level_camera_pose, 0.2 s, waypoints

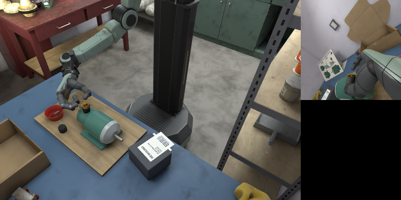R -266 626 624, 78 18 -60, -62 9 -78, 16, tips 22 32 129, 23 80 131, 8 53 88, -13 48 79. Base. Camera 771, 0 70 72, 100 0 0
R434657406578518440438509422016t500500500i500500500m500500500r500500500 B500500500

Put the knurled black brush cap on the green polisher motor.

R432653407579527445442507419016m500499502r500500501
